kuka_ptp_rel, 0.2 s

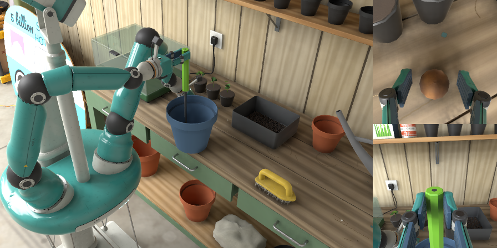R joints -70 31 93 121 23 49, 218 390 1337, -1 100 0, 100 1 0, 23. L joints 102 6 131 113 31 36, 74 656 925, 32 60 -73, 88 -47 0, 64. Torso joints 537. Camera 1077 -462 1938, -56 57 -60, 71 70 0

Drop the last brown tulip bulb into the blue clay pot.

R: GRIP(12.1)
L: PTP_REL {A1 0.16, A2 0.07, A3 -0.33, A4 -1.16, A5 0.19, A6 0.64}
L: GRIP(30.9)
